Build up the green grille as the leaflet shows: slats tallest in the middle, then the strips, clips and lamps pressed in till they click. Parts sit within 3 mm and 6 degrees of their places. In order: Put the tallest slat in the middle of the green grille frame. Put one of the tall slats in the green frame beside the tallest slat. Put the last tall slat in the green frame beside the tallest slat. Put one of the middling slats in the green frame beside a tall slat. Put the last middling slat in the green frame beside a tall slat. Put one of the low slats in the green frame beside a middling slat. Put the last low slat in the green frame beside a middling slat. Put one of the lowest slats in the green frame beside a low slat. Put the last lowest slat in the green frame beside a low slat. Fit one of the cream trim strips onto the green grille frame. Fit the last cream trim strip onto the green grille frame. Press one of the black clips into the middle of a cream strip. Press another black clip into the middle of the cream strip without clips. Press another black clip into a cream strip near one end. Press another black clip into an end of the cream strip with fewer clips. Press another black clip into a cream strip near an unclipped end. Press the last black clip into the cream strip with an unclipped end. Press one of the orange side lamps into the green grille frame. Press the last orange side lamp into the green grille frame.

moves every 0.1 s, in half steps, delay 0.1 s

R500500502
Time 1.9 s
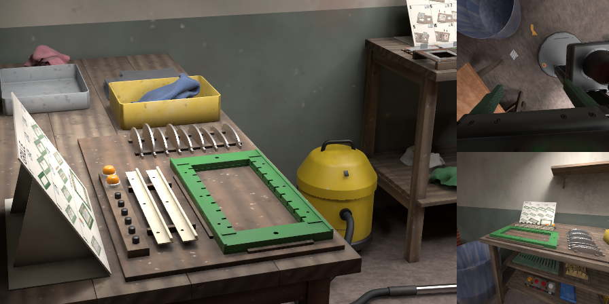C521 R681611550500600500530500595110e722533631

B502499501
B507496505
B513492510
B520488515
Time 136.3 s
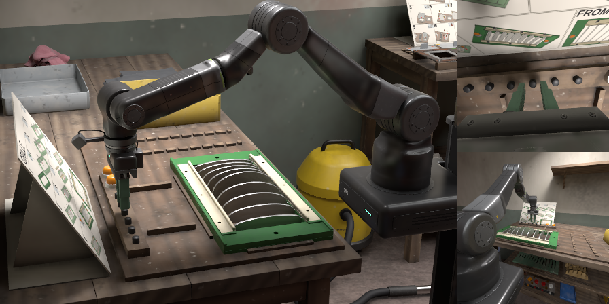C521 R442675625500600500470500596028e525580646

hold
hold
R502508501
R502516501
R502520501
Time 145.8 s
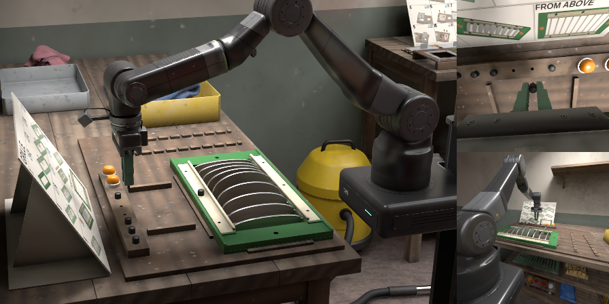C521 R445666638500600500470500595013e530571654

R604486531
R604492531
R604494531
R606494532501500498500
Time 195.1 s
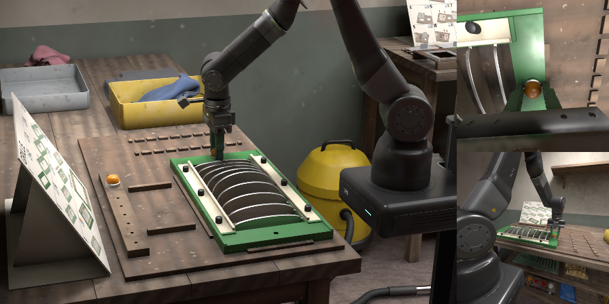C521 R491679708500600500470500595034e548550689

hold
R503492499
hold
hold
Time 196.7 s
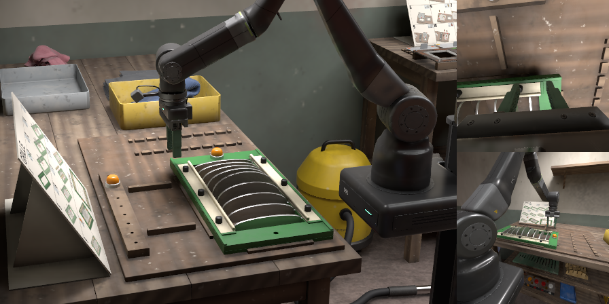C521 R463669688501600500470500596048e539556679

R414498435
R414498435
R419500440
R426502445
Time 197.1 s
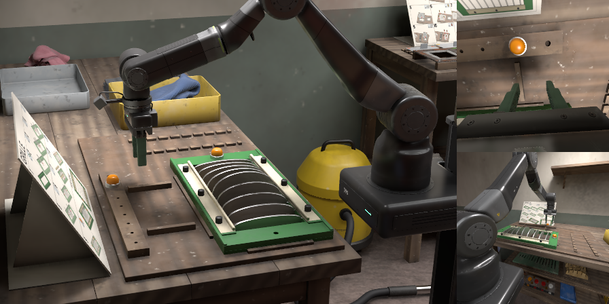C521 R443669673501600500470500595048e527568672

R439504455
R457508469
R477506484
R492502494
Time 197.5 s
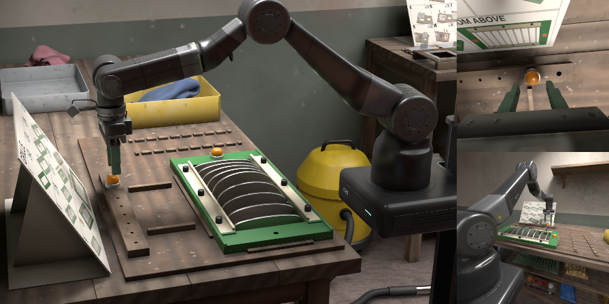C521 R431671665501600500470500596048e519580667

hold
hold
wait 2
R502514501
R502528501
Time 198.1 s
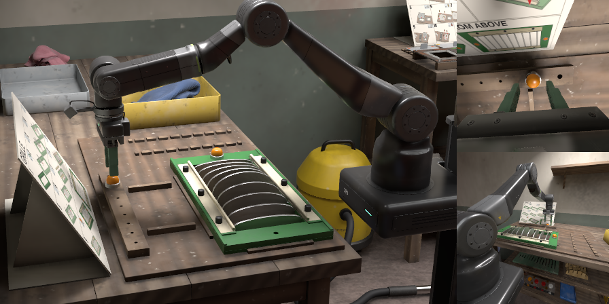C521 R430671664500600500470500595048e518581666

R500536500
R503536499
R503524499
R502508501
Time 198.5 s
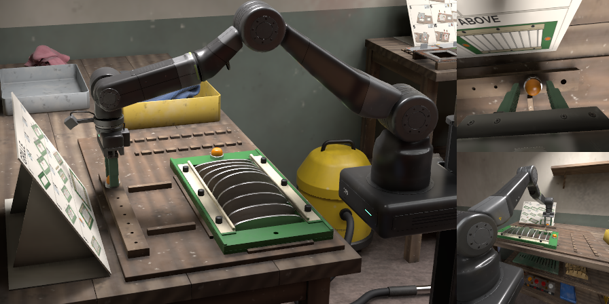C521 R430678664500600500470500595048e516584666

R502500501
R502498501500500500460
R503498499500500500460
R503500499499500502460
hold
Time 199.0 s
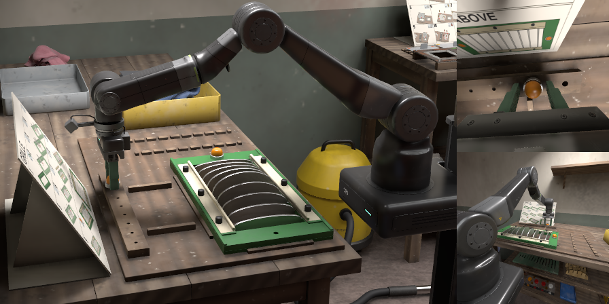C521 R430680664500600500470500595048e515585666

R502498501
R502498501500500500465
R502496501
R502484501
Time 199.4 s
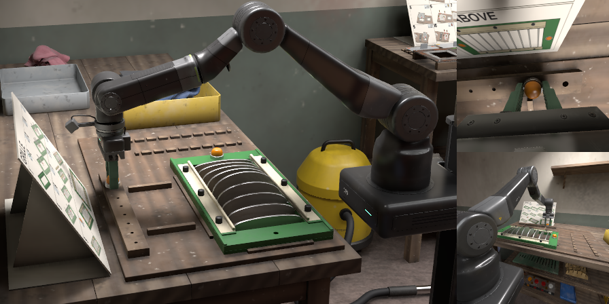C521 R430680664499600500470500595034e516585666

R503470499
R503464499
R505462498
R521460487
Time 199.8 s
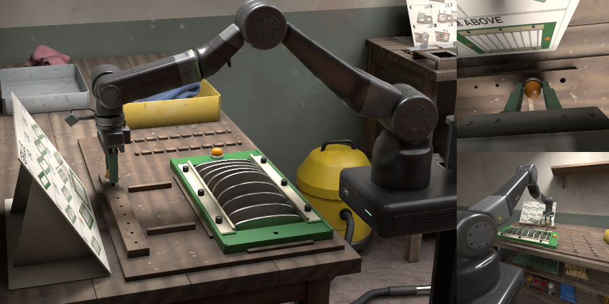C521 R430675664499600500470500595034e517583666

R542460472
R565466458
R581474447
R590484442
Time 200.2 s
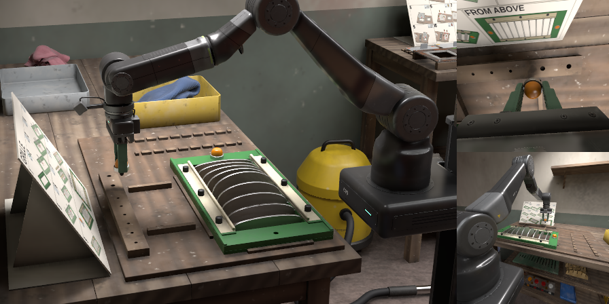C521 R439667659499600500470500595034e525573664

R590490442501500498500
R589494444
R590494442
R590494442
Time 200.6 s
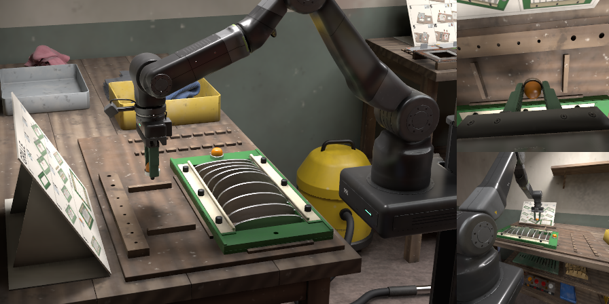C521 R458665646499600500470500596034e538561659

R589496444
R589496444
R590494442
R590494442
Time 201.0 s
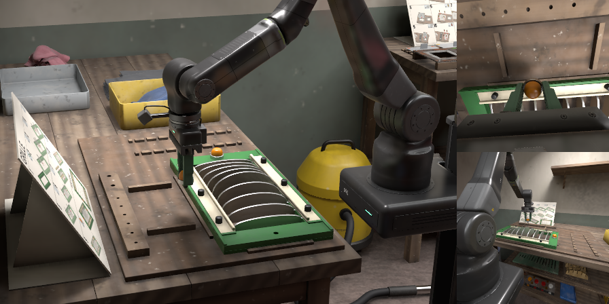C521 R478664633500600500470500596034e551553655

R589494444
R589496444
R589496444
R589496444
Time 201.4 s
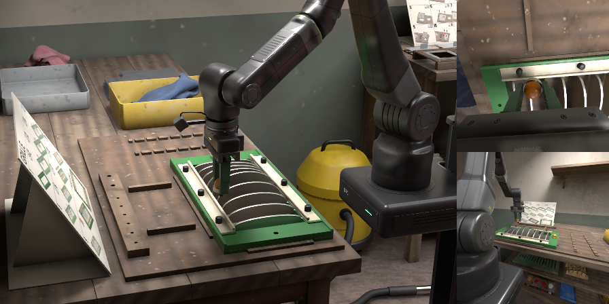C521 R498663620499600500470499596034e563547651

R586500445
R582504450
R573510455
R550520469
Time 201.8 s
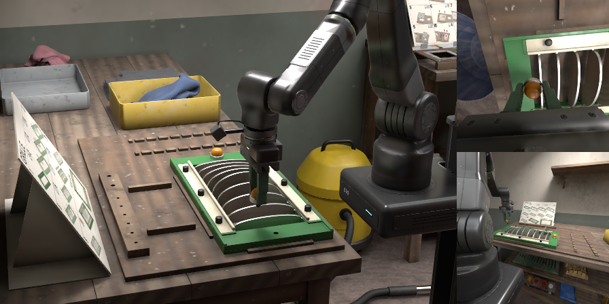C521 R517664607500600501470499596034e574544648

R529530484
R511534494
R504532502
R501518503
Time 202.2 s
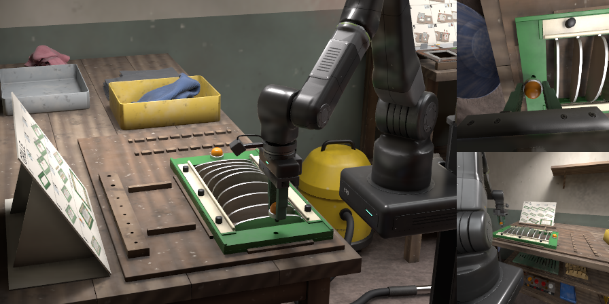C521 R524670602500600500470500596034e575546643

R499504502
hold
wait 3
R501498503
R500498504
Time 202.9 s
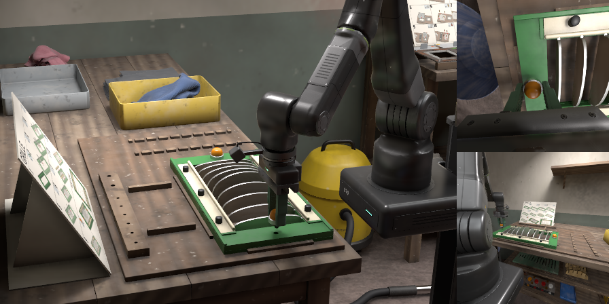C521 R524673602500600500470500595034e574547642

hold
hold
hold
R501508503
R501518503
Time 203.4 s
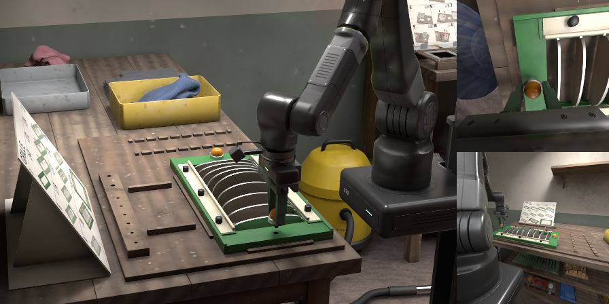C521 R524673603500600500470500595034e574547642

R501524503
R501524503
R501520503
R501518503
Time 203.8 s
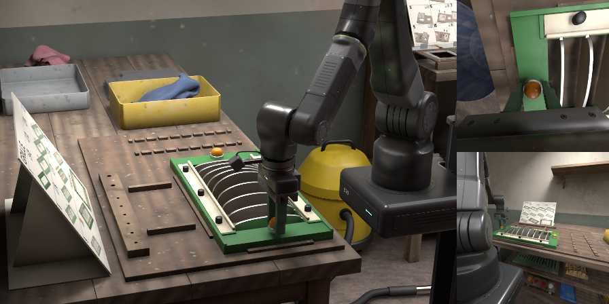C521 R524678603500600500470500595034e572549640

R501516503
R501514503
R503516503
R503514503
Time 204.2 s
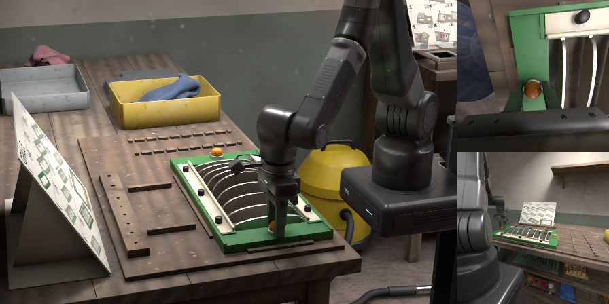C521 R524680603500600499470501595034e571550638

R503502503
R503492503
R503490503
hold
hold
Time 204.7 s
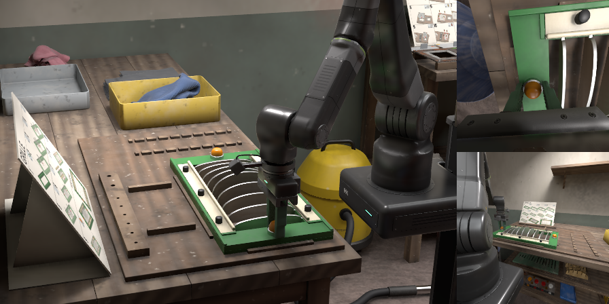C521 R524680603500600499470501595034e571550639

R503488503502500501514
hold
hold
hold
R499492502
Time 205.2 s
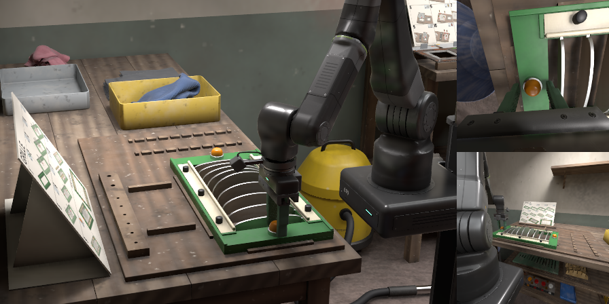C521 R524678603499600500470500595048e572549639

R499476502
R501452503
R501428507
R500418522
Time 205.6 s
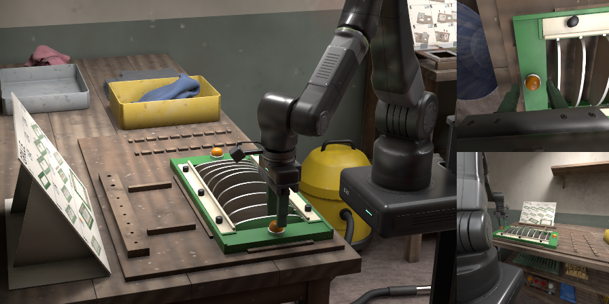C521 R524671603500600500470500595048e574547642

R498422545
R499432569
R498442586
R497448594
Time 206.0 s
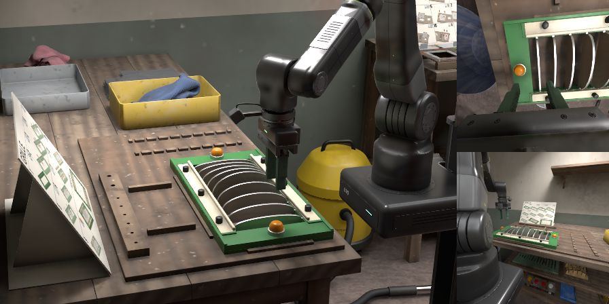C521 R523654614499600500470500595048e582540656

R498450597
R498452597
R498454597
R498454597
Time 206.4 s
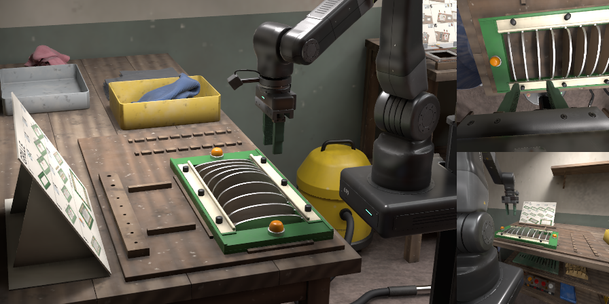C521 R523643636500600500470500595048e590535671

R497456594
R497464579
R497474553
R498486530
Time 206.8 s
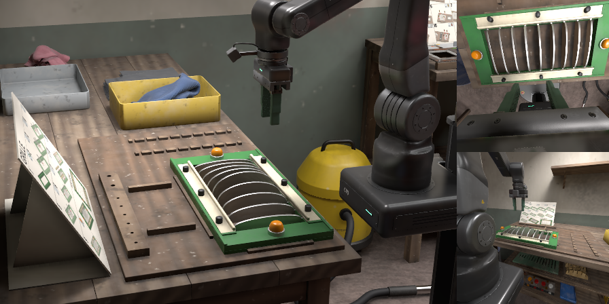C521 R522635654499600499470500595048e599533681

R500494511
hold
R500500500
hold
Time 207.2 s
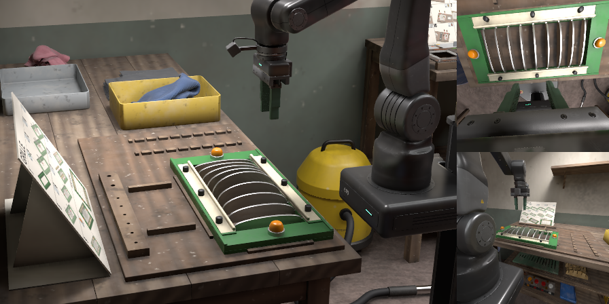C521 R522633657499600500470500595048e601533682

hold
hold
R500502500
hold
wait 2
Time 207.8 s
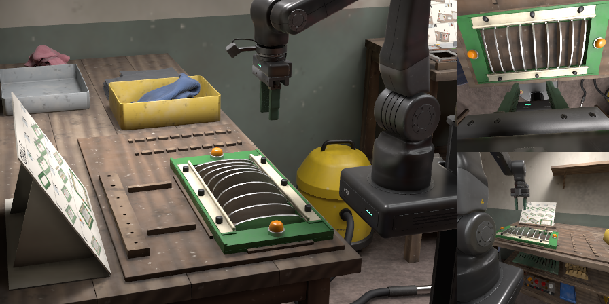C521 R522634657500600500470500595048e600533682

hold
hold
hold
hold
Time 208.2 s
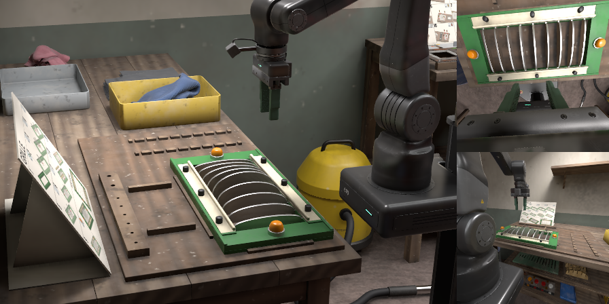C521 R522634657500600500470500595048e600533682

hold
hold
hold
hold
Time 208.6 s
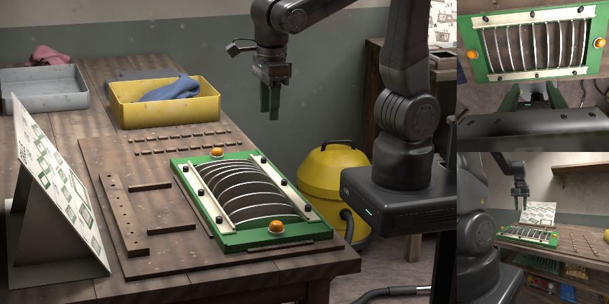C521 R522634657499600500470500595048e600533682

done
